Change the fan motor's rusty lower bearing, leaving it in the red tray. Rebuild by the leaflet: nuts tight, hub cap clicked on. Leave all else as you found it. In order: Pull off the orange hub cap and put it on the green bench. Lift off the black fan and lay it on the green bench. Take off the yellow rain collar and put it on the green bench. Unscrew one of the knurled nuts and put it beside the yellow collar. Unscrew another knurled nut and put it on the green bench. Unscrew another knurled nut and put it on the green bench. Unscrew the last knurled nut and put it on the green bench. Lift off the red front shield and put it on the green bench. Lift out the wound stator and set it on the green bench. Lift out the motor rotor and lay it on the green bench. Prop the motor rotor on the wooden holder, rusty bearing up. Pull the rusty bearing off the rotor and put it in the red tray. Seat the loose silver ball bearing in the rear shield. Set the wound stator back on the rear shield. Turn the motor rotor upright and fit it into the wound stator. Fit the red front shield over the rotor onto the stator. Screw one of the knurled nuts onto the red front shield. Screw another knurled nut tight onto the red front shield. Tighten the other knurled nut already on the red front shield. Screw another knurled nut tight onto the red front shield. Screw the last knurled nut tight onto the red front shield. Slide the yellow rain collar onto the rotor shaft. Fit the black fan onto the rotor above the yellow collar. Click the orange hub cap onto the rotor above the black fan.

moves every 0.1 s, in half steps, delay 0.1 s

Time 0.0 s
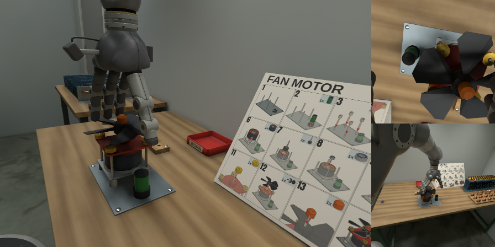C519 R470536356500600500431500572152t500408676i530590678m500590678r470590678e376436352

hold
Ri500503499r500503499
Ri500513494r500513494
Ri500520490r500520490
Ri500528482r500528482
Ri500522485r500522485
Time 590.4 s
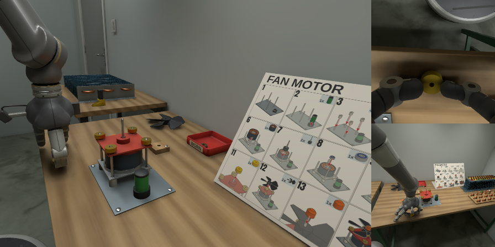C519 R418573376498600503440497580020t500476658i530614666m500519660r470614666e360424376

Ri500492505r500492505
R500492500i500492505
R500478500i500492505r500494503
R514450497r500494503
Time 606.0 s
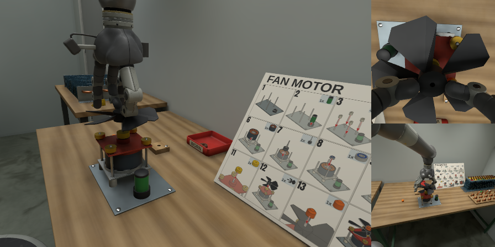C519 R464535368498600503441497581031t500471658i530594676m500525661r470595677e373431374

R500504500
hold
hold
hold
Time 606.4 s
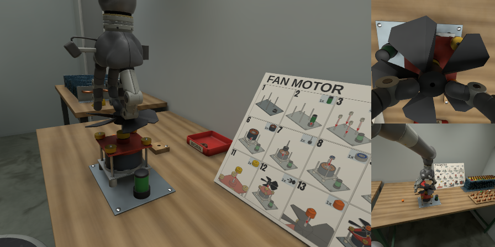C519 R464535368498600503441497581031t500471658i530594676m500525661r470595677e373431374

hold
R500516500e507506508
R500532500
R500532500
R498520498
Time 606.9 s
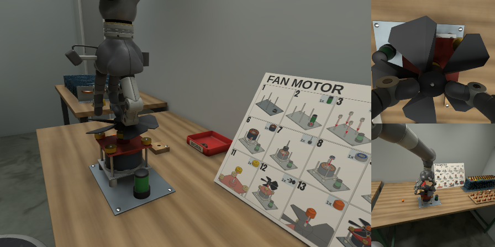C519 R464541368498600503441497581031t500471658i530594676m500525661r470595677e375433375

R498510500
hold
hold
hold
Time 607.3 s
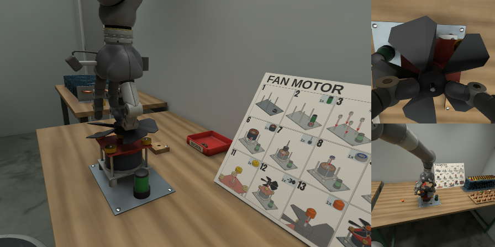C519 R464541368498600503441497581031t500471658i530594676m500525660r470595677e375433375

hold
hold
Rt500506497m500490496
Rt500501500m500499500
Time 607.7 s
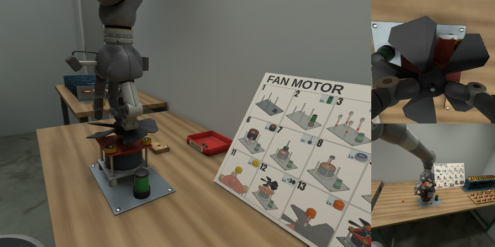C519 R464541368498600503441497581031t500471658i530594676m500525661r470595677e375433375

Rt500499500m500501500
Rt500497500m500503500
Rt500495500m500504500
Rt500493500i500507497m500507500r500507497
Rt500493500i500515492m500507500r500517491
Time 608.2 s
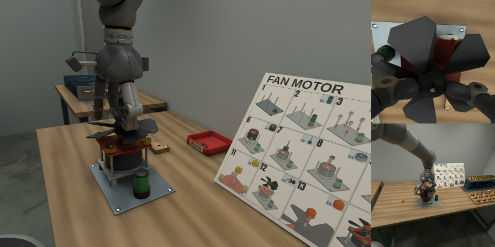C519 R464542368498600503441497581039t500467658i530595675m500529660r470596676e375433375

Ri500522488m500506500r500519489
Rt500497500i500517489r500516490
Rt500501500i500513491m500500499r500513491
Rt500500502i500510492m500498499r500511491
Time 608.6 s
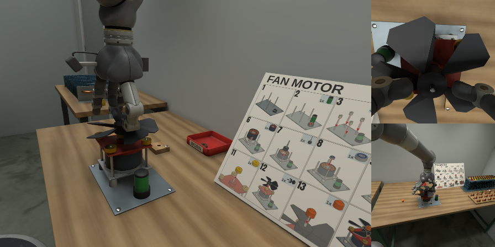C519 R464542368498600503441497581048t500463658i530615664m500534660r470615665e375433375

Rt500505500i500504497m500492497r500505496
Rt500501500i500505496m500498499r500505495
Rt500505497i500498502m500493498r500501499
Rt500500499i500503498m500503502r500503497
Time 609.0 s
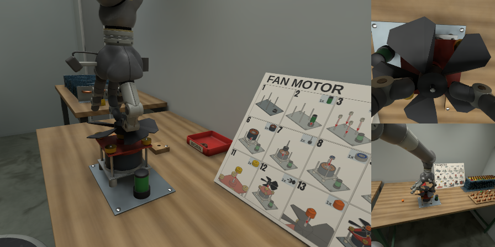C519 R464542368498600503441497581041t500465658i530623658m500530658r470622659e375433375

hold
R500488500t500499501
R500466500t500499501
R493452514t500506501m500495500
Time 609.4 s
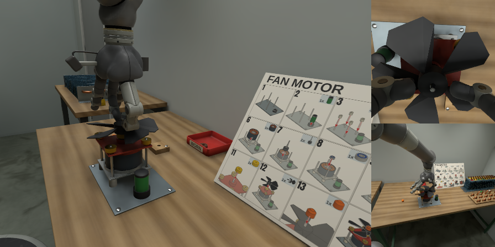C519 R464540368498600503441497580043t500466657i530623659m500532660r470624657e374432375

R479452543m500495500
R469466570t500506500m500495500
R461488583t500504500m500495500
R460510589t500503500
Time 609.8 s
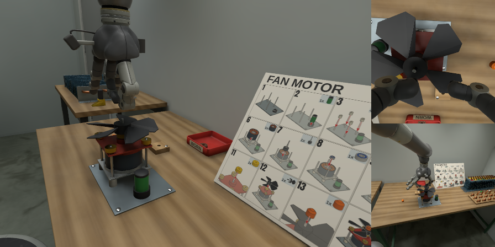C519 R459531379499600503441497581033t500471658i530623659m500527660r470625657e366428378

R460522589498500500500t500500499i500501499m500497499r500499501
R460530587t500500499i500502498m500499500r500501500
R461538583t500501499i500501499m500496499r500499501
R465548576500500500500t500505498i500498501m500491496r500494505
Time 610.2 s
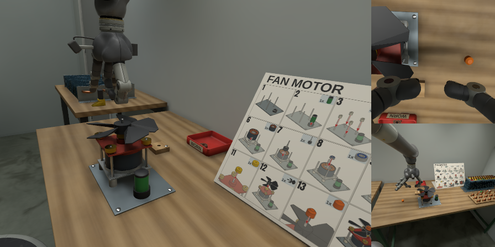C519 R450537398499600501441498581028t500472658i530622659m500524660r470625656e362426383

R467558572t500501500i500502498m500498500r500499500
R468566566500500500500i500505496m500503502r500504496
R475578552t500499501i500503497r500503497
R484578535500500498500i500505496m500504501r500503497
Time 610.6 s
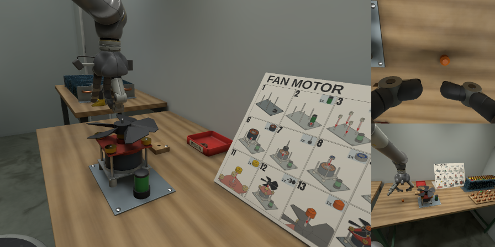C519 R443550414499600501441499581024t500474657i530622659m500522660r470619662e366429389

R491566519r500503497
R495542508r500503497
R498520502
Rr500504496
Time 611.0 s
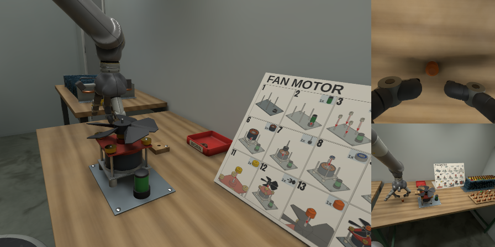C519 R441563418500600500441500581027t500474658i530625657m500524660r470616664e370431392

hold
Rr500506495
hold
hold
